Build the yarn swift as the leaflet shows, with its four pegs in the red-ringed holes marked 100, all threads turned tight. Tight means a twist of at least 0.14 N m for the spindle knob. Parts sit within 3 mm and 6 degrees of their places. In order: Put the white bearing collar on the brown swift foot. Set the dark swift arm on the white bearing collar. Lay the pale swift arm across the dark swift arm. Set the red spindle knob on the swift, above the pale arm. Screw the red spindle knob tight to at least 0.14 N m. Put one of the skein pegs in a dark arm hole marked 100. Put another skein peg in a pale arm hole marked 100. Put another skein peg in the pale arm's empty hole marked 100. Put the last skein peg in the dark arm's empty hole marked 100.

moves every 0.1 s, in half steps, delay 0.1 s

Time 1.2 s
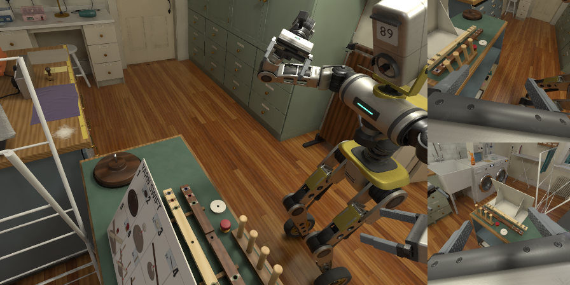C539 R559578439458536417410471532110e569617524 L606633342440549563575507566110e707600332

hold
R500494500 L500494500
R500480500e500480500 L500480500e500482500
R500466500e500466500 L500466500e500464500
R500462500e502462501 L500464500e500458500
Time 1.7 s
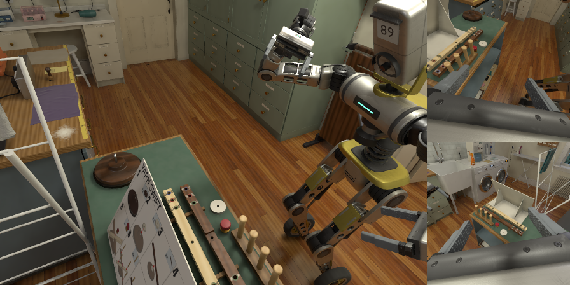C539 R559575439458536417410471532110e569615524 L606630342440549563575507566110e707599332

R500474500e502472501 L500474500e500468500
L500488500
hold
hold
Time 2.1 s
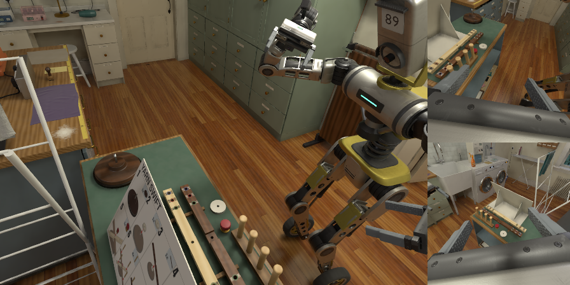C539 R559571439458537417410470532110e569610524 L606626342440549563575507566110e707592332

hold
hold
B500500497
B502500488
B503500475
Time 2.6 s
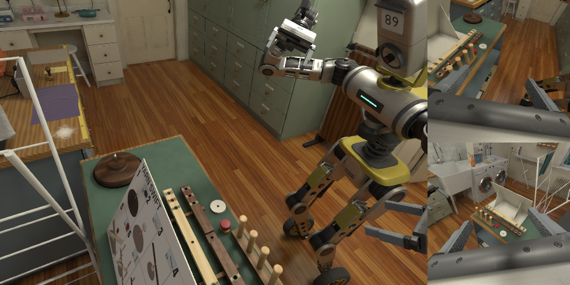C539 R559571440458536417410470533110e569610525 L605626343440549563575507566110e707592332

R499500502 B505500462
L498500503 B506500451
R500500503 B507500441
B508499434
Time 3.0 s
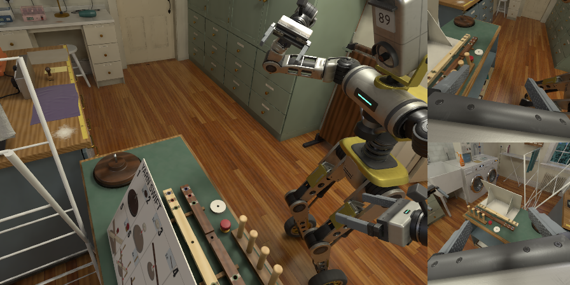C539 R556571453448536423415470543110e575610534 L590625350448549570582507556110e692592328

L499500502 B509499428
R499500502 B510499424
B510499421
B509499422
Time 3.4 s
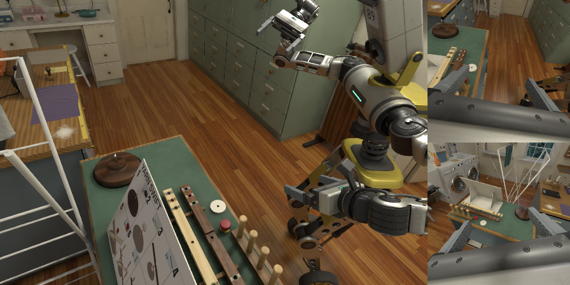C539 R555571479431536438428470563110e596610555 L563626372467549580594507534110e653592325

B509500424
B508500429
B508500436
B507499444
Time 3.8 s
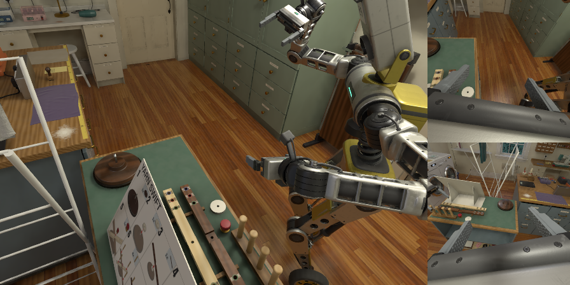C539 R559571499420536452441471575110e611610565 L547626393483549585598507516110e630592328

B506499454
B504500465
L500500497 B503500478
R500500497 L501500496
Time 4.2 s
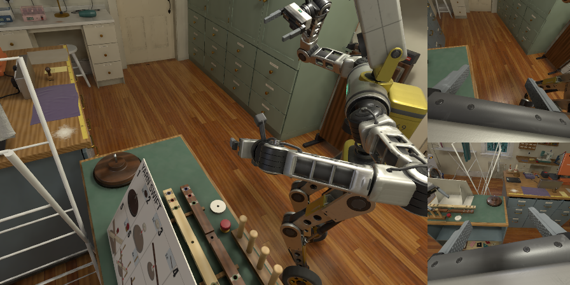C539 R564571513415536462451471582110e625610571 L538626408494549587600507503110e610592335

R498500496 B505500503
L501498498 B515501514
B527501525
L496502499 B539501536
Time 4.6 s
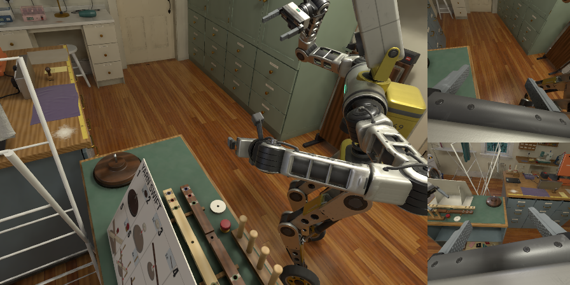C539 R557570511416536460449470581110e617610573 L534625406491549587600507506110e607592336

B549501545
B557502552
B562503557
R497500498 L498502499 B565504560
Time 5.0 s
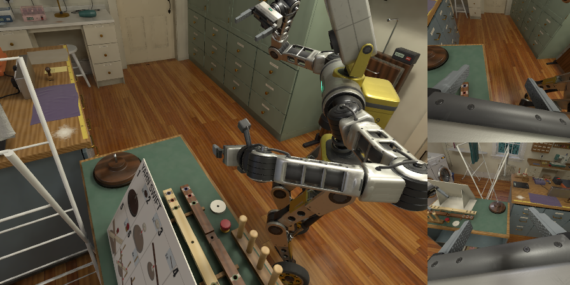C539 R532571506422536450439470574110e589610574 L523625398480549585598507519110e605592338

B566504561
B566504561
B563504558
B557503553
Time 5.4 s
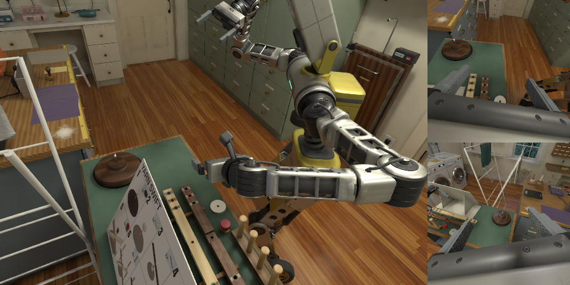C539 R498571491432537436427471561110e542610569 L508625384465549580593507536110e600592340

B549502546
B540501538
R503498502 B530501528
B519501517
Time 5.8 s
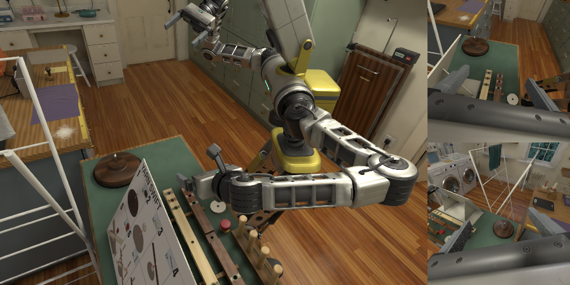C539 R474571477442537428419471551110e502610558 L499626372455549574587507549110e595592340

R503498502 L500498503
hold
hold
hold
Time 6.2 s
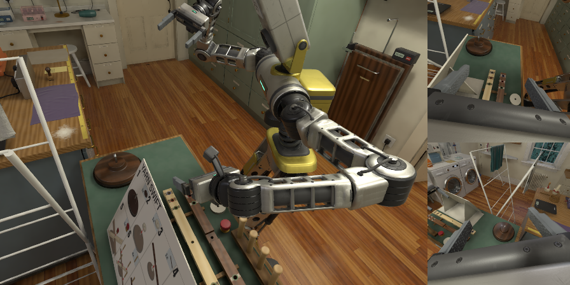C539 R472570476442536427418470550110e499610557 L498625371454549574587507549110e595592340

L498502499
R500502500
hold
hold
hold
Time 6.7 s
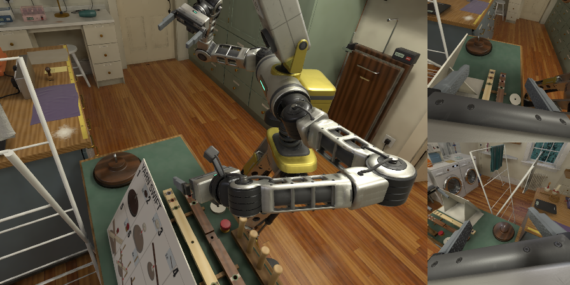C539 R472571476442536427418470550110e499610557 L498625371454549574587507550110e595592340

B500500503
B500500511
B500500522
L501500498 B500500534
R500500497 B499500544
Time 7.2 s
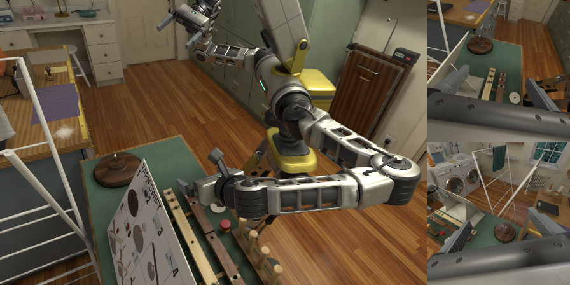C539 R472571472445536425417471547110e496610554 L501625369451549572585507552110e599592341

B499500553
L501500498 B500500561
L501500498 B500500568
B500500574
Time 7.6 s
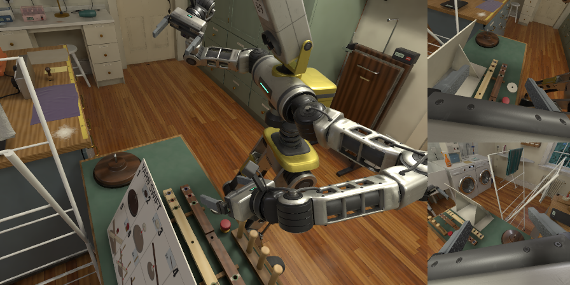C539 R473571453459536417410471532110e480610535 L520625356439549562574507566110e624592347

R501500498 B499500578
B499500580
L502500501 B499500581
B500500580
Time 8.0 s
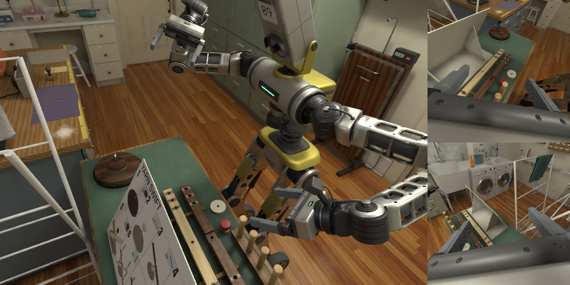C539 R478571431476537410405471513110e470610517 L544625346428549549560507580110e645592357

L500500500 B500500577
B500500572
B499500567
B499500560
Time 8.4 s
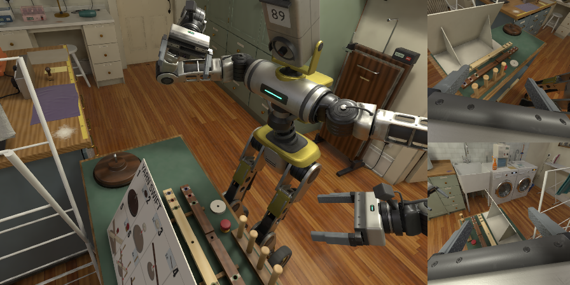C539 R489571409497537407405471491110e462610490 L572625341419549531540507591110e668592374

B500500552
R499500502 B500500542
L497500500 B500500532
L497500500 B500500521
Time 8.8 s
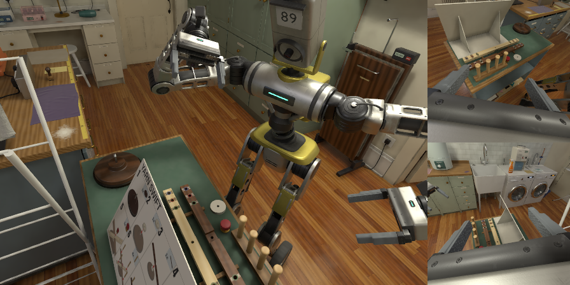C539 R499571395512537408407470476110e460610471 L593625341415549518525507597110e682592389

B500500510
R499500502 L496500499
L497500500
R499500502
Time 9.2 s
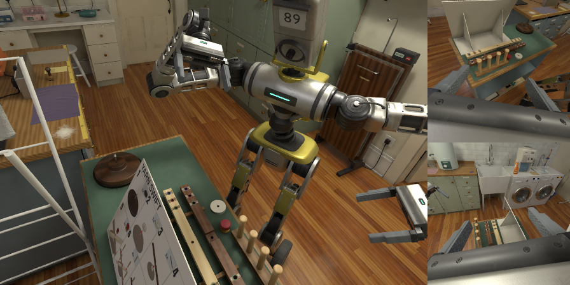C539 R502571392516536408408471473110e459610467 L597625342414549515521507597110e685592393

hold
hold
R499518494503500500500
R498538486506498499500
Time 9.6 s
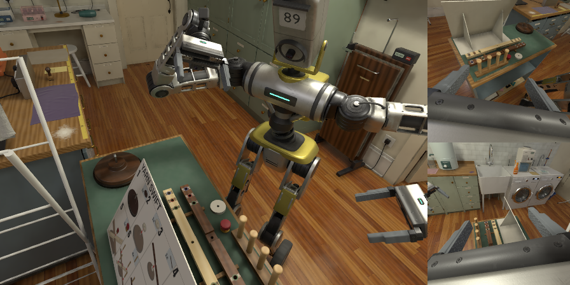C539 R502572392516537408408471472110e459610467 L597625342414549515521507597110e685592393

R497566475508498499500
R496586469511498499495
R498600468515498497500
R499606469518500496485
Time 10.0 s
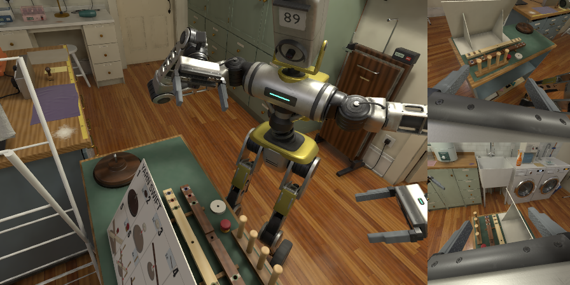C539 R501586387517543411409474469105e460617468 L597626342414549515521507597110e685592393

R502610471520500498500
R504612475520502498491
R506614482521504496500
R507614488521504496491
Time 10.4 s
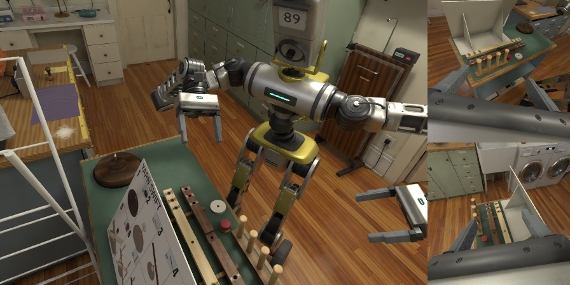C539 R502613381518556419408481467086e462629470 L597625342414549515521507597110e685592393

R511612493521506496500
R512612497521506496492
R516612502521508496500
R518612509521510496500
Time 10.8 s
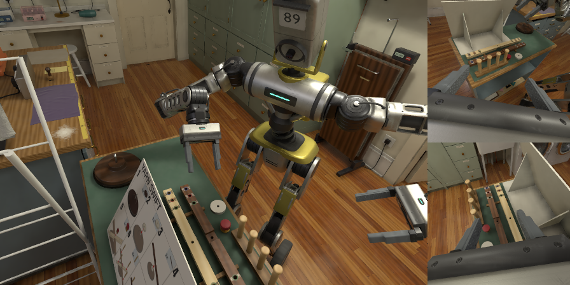C539 R504634380517566427406488468069e465636472 L597625342414549515521507597110e685592393

R521608519518510496500
R525606527518512496500
R527602537515514497500
R531598542514514496500
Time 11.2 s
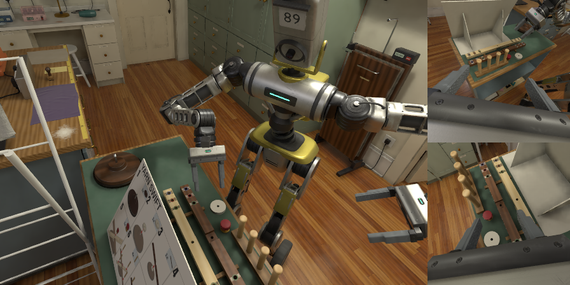C539 R509657384513575435403495475069e468645476 L597625342414549515521507597110e685592393

R531590548512514497500
R529580548511514496500
R522560537507512498500
R516540525504508498500
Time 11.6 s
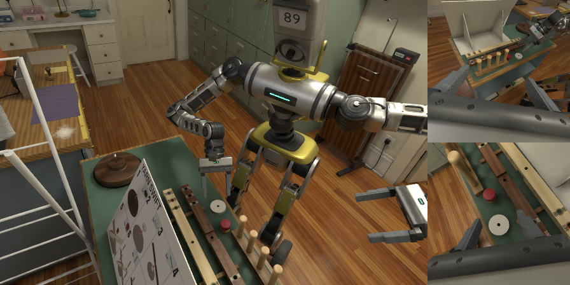C539 R515675394509580441401500485069e473653483 L597625342414549515521507597110e685592393

R509520512
hold
hold
hold
R500512497
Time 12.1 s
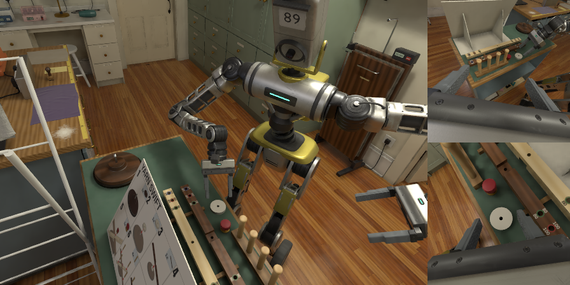C539 R517679396508581441401500487069e475655486 L597625342414549515521507597110e685592393

R501526493502500501500
R501540488
R503544487
R500540490
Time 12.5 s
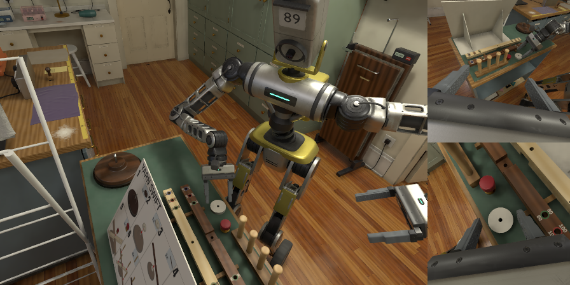C539 R517686394507581442401500487069e477658486 L597626342414549515521507597110e685592393

R501528493
R501514496
hold
hold
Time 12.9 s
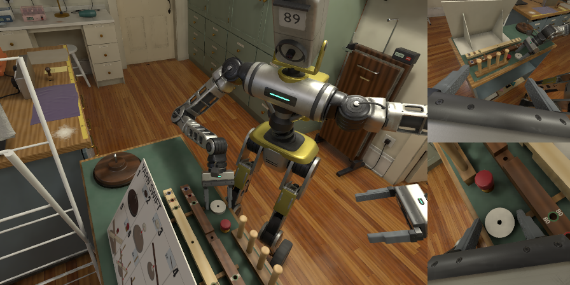C539 R517690393507581442401500487069e478659486 L597625342414549515521507597110e685592393

R500500500501500498460
R500500500501500498460
R498500499500500500460
R500500500499500502490
R500500500500500500490
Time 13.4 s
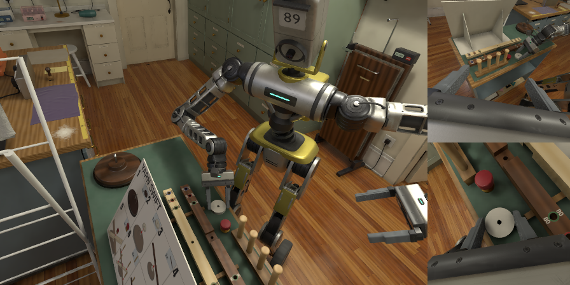C539 R517690393508581442401500487055e478659486 L597625342414549515521507597110e685592393

R500500500500500500490
hold
hold
hold
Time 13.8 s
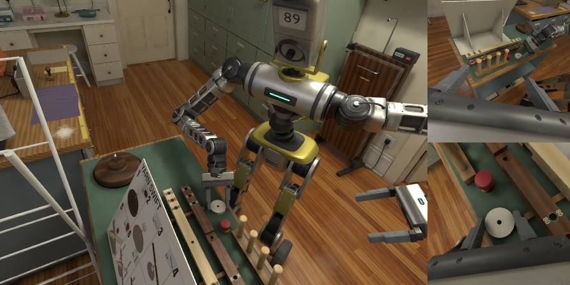C539 R517690393507581442401500487055e478659486 L597625342414549515521507597110e685592393

hold
R500482500
R497462500
R484450495500502500500
R465448490500504500500
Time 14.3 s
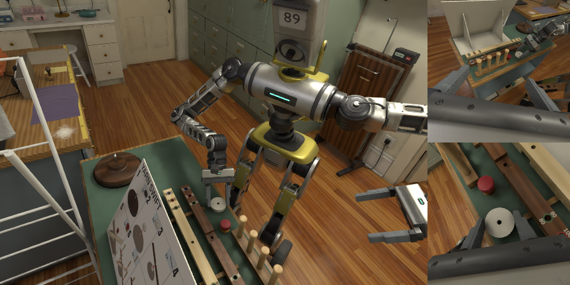C539 R516685393507581442401500487055e477658485 L597625342414549515521507597110e685592393

R435452489500508500500
R408460497500514500500
R394470508500518500500
R391478522500520500500
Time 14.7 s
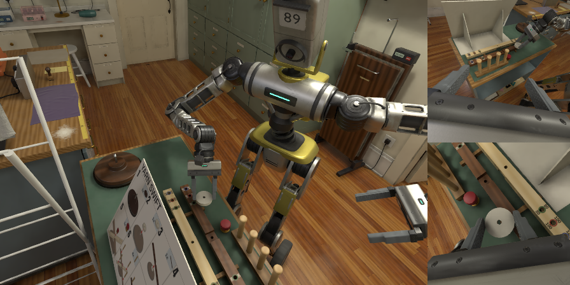C539 R501676391503581442400500495055e472652486 L597626342414549515521507597110e685592393

R393482533500524500500
R395484543500526500500
R399484551500526500500
R403482556500526500500
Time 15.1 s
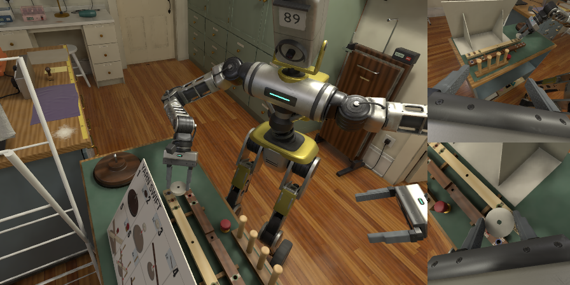C539 R476671400492581442401500515055e466642501 L597625342414549515521507597110e685592393

R405482560502528501500
R405484563502528501500
R407486564500530500500
R407484567500530500500
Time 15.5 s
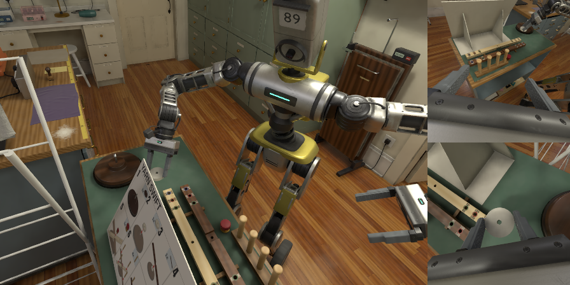C539 R458668412481581445405500532055e465635512 L597625342414549515521507597110e685592393

R408484568500530500500
R410486566499530502500
R414488565500528503500
R422488561502526501500
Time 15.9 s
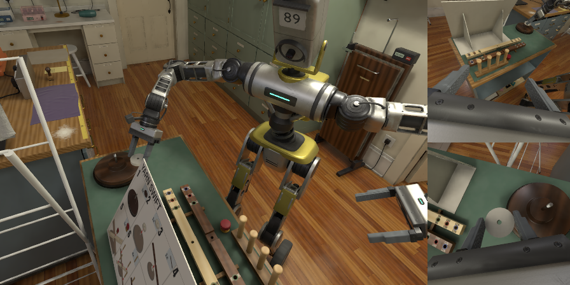C539 R439665426469581450415500552055e465623524 L597625342414549515521507597110e685592393

R440490547500520500500
R461494530500514500500
R480498515
hold
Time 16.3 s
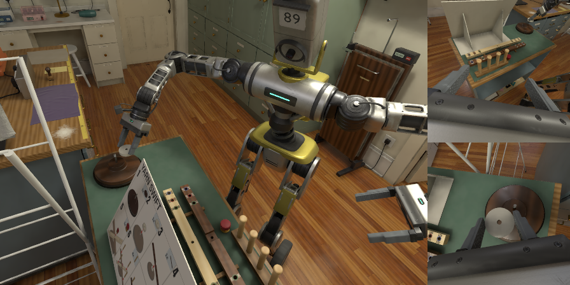C539 R427663435463581455422500563055e467614529 L597625342414549515521507597110e685592393

hold
hold
R483502499
R464502497
R450502496
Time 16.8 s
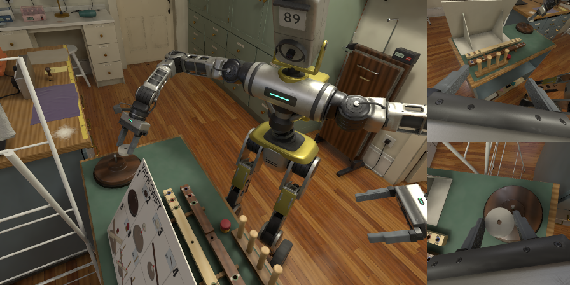C539 R426663435463581455422500563055e466615529 L597625342414549515521507597110e685592393

R450504496
R464510497
R483518499
R494520501
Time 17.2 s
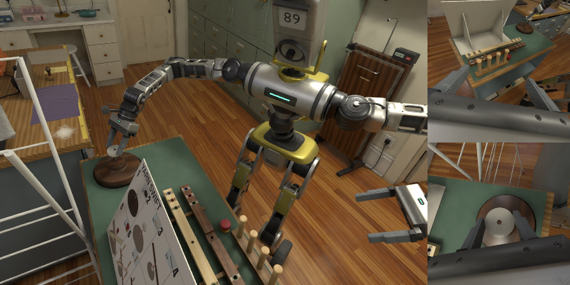C539 R417665434463581455422500563055e465620525 L597625342414549515521507597110e685592393

R499522502
R500526500
R500530500
R501532498
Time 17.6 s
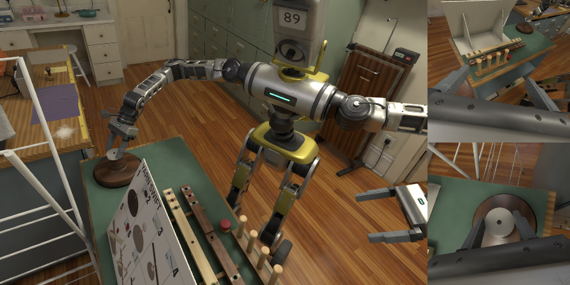C539 R416670434463581455422500563055e466623525 L597625342414549515521507597110e685592393

R501530498
R502530501
R502526501
R500516500
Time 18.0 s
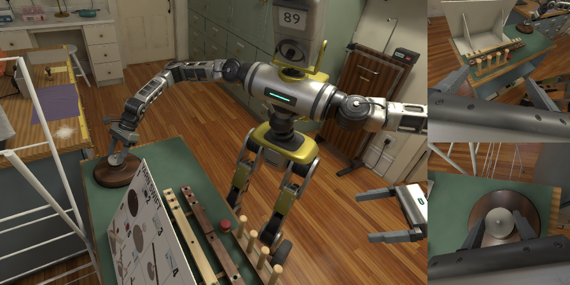C539 R416676434463581455422500563055e466624524 L597625342414549515521507597110e685592393

hold
hold
hold
R500500500500500500518
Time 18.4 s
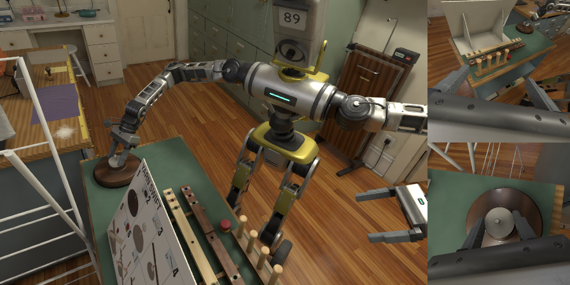C539 R416678434463581455422500563054e466625524 L597625342414549515521507597110e685592393

hold
hold
hold
R503490502
R507474508
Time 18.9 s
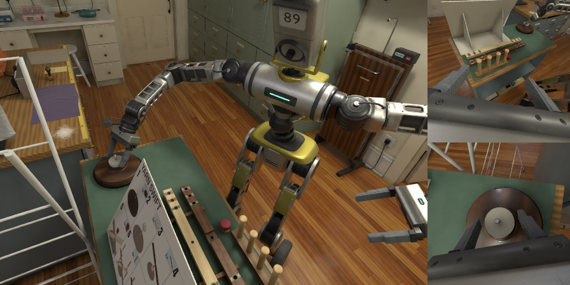C539 R416678434463581455422500563072e466625525 L597625342414549515521507597110e685592393

R516458512
R526446513500496500500
R543444501497490500500
R562454483497484500500
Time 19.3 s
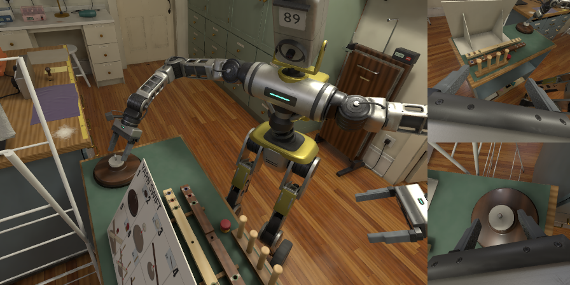C539 R419670436463581454422500562072e466618528 L597625342414549515521507597110e685592393

R580474463497478500497
R589490445499474502500
R592504435499470502497
R591510429497470500500
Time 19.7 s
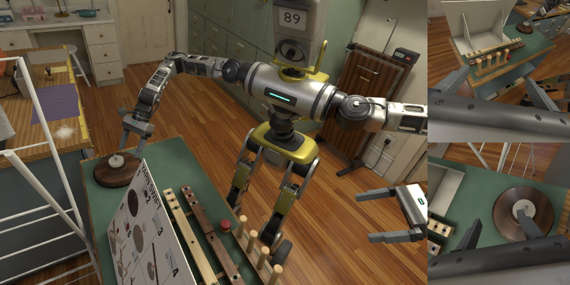C539 R435664429470580448413500550069e466617529 L597625342414549515521507597110e685592393

R590514428497470500496
R588516427497470500500
R586516425497470500497
R588516424497470500500e499552433
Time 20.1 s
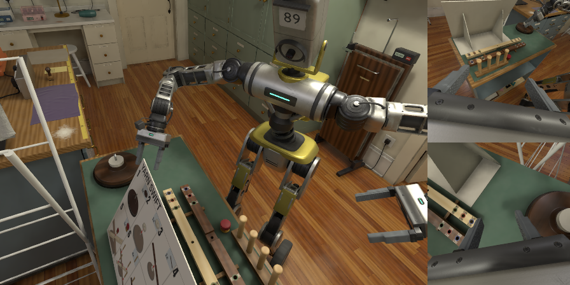C539 R454666414482579441404500529062e465631518 L597625342414549515521507597110e685592393

R588516424497468500496
R585516424497468500500
R585516424496470499496
R585514424496470499500
